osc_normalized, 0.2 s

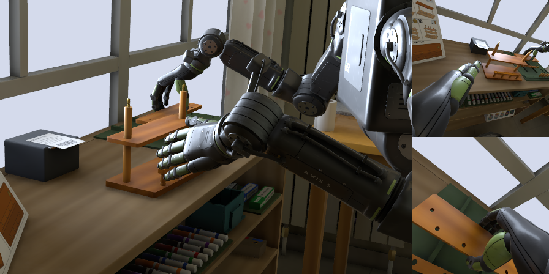R 468 -508 67, 0 -1 -100, 92 -39 0, 61, tips 16 8 125, 21 84 125, 4 84 125, -12 83 122, -28 80 109. L 336 201 158, -34 -74 -57, -93 37 7, 30, tips 56 -104 74, 27 -144 97, 4 -154 102, -18 -145 98, -40 -123 85. Base. Camera 372 1247 469, 0 -97 -26, -100 -1 6

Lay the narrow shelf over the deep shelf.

[0.009, 0.101, 0.235, 0.000, 0.000, 0.000, 0.04, 0.000, 0.000, 0.000, 0.000, 0.000, 0.000, 0.000, 0.000, 0.000, 0.000, 0.000, 0.000, 0.000, 0.000, 0.000, 0.000, 0.000, 0.000, 0.000, 0.000, 0.000, 0.38, 0.000, 0.000, 0.000, 0.000, 0.000, 0.000, 0.000, 0.000, 0.000, 0.000, 0.000, 0.000, 0.000, 0.000, 0.000, 0.000, 0.000, 0.000]
